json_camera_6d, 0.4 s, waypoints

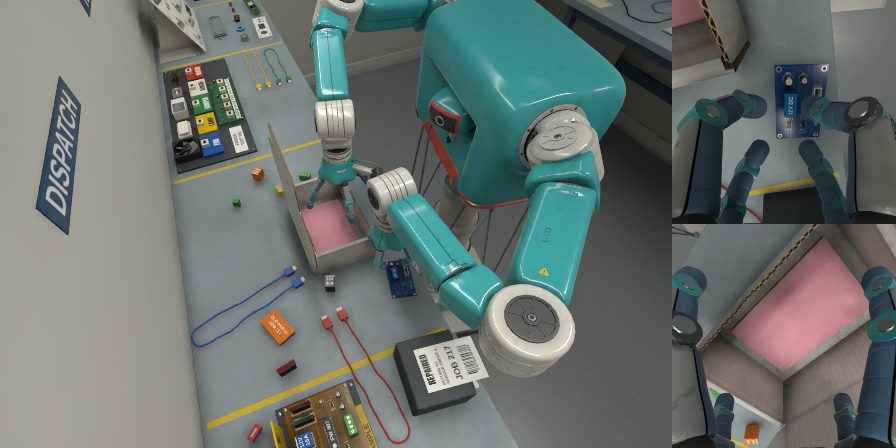R 9 -67 826, 5 59 81, -94 31 -17, 126, tips 0 -73 123, 73 0 123, 0 72 123, -73 0 123. L 121 69 786, 12 59 80, 62 -68 40, 38, tips 0 26 123, 26 0 123, 0 -26 123, -26 0 123. Base. Camera 761, -5 -59 -81
{"right": {"position": [0.009, -0.067, 0.826], "rotation": [0.349, 0.746, -0.567, -0.936, 0.310, -0.168], "gripper": 0.126, "thumb": [0.000, -0.073, 0.123], "index": [0.073, 0.000, 0.123], "middle": [0.000, 0.072, 0.123], "ring": [-0.073, 0.000, 0.123]}, "left": {"position": [0.121, 0.069, 0.786], "rotation": [-0.776, -0.449, 0.443, 0.619, -0.675, 0.401], "gripper": 0.038, "thumb": [0.000, 0.026, 0.123], "index": [0.026, 0.000, 0.123], "middle": [0.000, -0.026, 0.123], "ring": [-0.026, 0.000, 0.123]}, "base": [0.000, 0.000, 0.000]}

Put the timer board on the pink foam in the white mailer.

{"right": {"position": [0.009, -0.067, 0.827], "rotation": [0.350, 0.746, -0.567, -0.935, 0.311, -0.168], "gripper": 0.126, "thumb": [0.000, -0.072, 0.123], "index": [0.072, 0.000, 0.123], "middle": [0.000, 0.072, 0.124], "ring": [-0.072, 0.000, 0.123]}, "left": {"position": [0.137, 0.098, 0.803], "rotation": [-0.775, -0.482, 0.408, 0.629, -0.645, 0.434], "gripper": 0.038, "thumb": [0.000, 0.026, 0.123], "index": [0.026, 0.000, 0.124], "middle": [0.000, -0.026, 0.124], "ring": [-0.025, 0.000, 0.124]}, "base": [0.000, 0.000, 0.001]}
